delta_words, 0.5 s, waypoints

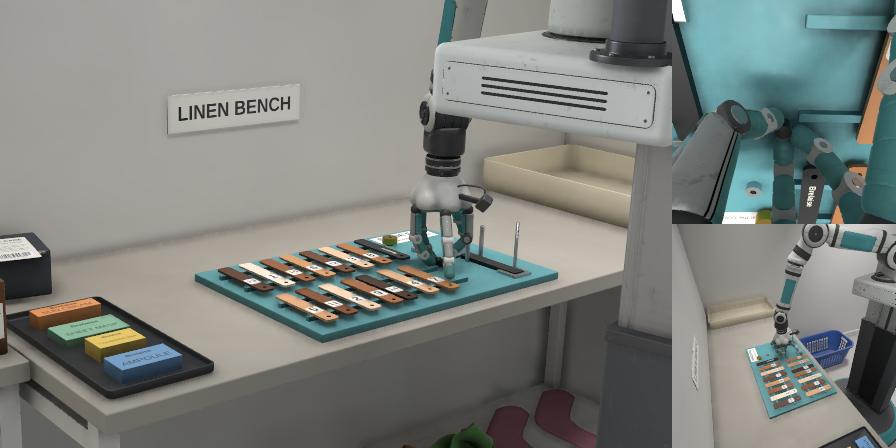R 192 565 1835, 0 100 0, -97 0 23, 11, tips 0 -14 146, 106 -34 136, 8 10 147, -8 11 146, -106 -35 135. Camera 596, 1 27 96, 100 -3 0

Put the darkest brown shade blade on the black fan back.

R left 4 up 22 away 6 ccw 12 close 11t500505497i492503505m497496498r502497498l504502504
